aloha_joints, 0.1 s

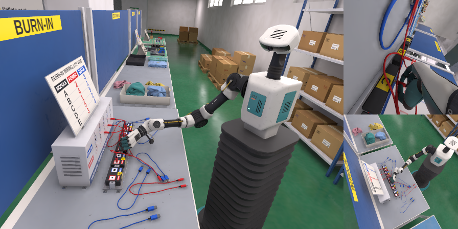R joints 16 27 79 58 -27 -110, 628 -424 908, 81 -46 -36, 49 87 0, 0, tips 18 36 105, 19 56 107, 7 45 62, -10 43 56, -22 42 51. Torso joints 402. Base. Camera 945 538 1619, -51 -73 -44, -84 54 8
[0.286, 0.478, 1.385, 1.016, -0.469, -1.923, 0.00, 0.018, 0.036, 0.105, 0.019, 0.056, 0.107, 0.007, 0.045, 0.062, -0.010, 0.043, 0.056, -0.022, 0.042, 0.051, 0.402, 0.000, 0.000, 0.000]

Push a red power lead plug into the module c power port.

[0.284, 0.477, 1.380, 1.022, -0.468, -1.930, 0.00, 0.021, 0.052, 0.095, 0.022, 0.040, 0.097, 0.007, 0.045, 0.062, -0.011, 0.043, 0.055, -0.022, 0.042, 0.051, 0.401, 0.000, 0.000, 0.000]
